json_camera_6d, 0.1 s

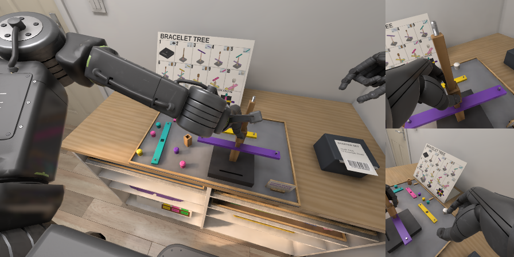R 345 -80 336, -49 65 58, -18 -72 67, 20, tips 13 16 105, 13 62 105, 5 36 62, -9 34 56, -18 33 50. L 131 9 424, 49 64 59, -21 75 -63, 8, tips 13 -26 104, 13 -55 105, 5 -38 53, -9 -36 47, -18 -35 43. Base. Camera 494, 0 -67 -74
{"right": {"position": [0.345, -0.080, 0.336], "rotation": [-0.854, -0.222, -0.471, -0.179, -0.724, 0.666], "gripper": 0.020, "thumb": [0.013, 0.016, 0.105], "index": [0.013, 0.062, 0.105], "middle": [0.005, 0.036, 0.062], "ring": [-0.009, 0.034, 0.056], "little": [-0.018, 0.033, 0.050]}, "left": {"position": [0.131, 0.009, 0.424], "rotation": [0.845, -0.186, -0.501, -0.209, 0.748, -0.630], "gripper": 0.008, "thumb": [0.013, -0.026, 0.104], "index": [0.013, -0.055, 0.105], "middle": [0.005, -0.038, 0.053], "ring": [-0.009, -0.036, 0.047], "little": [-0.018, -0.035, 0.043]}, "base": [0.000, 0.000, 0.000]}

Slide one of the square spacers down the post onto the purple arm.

{"right": {"position": [0.344, -0.080, 0.337], "rotation": [-0.854, -0.221, -0.471, -0.180, -0.724, 0.666], "gripper": 0.020, "thumb": [0.013, 0.017, 0.105], "index": [0.013, 0.062, 0.105], "middle": [0.005, 0.036, 0.062], "ring": [-0.009, 0.034, 0.055], "little": [-0.018, 0.033, 0.050]}, "left": {"position": [0.131, 0.025, 0.441], "rotation": [0.846, -0.186, -0.500, -0.208, 0.748, -0.630], "gripper": 0.000, "thumb": [0.014, -0.036, 0.101], "index": [0.014, -0.045, 0.103], "middle": [0.005, -0.038, 0.053], "ring": [-0.009, -0.036, 0.046], "little": [-0.018, -0.035, 0.043]}, "base": [0.000, 0.000, 0.000]}
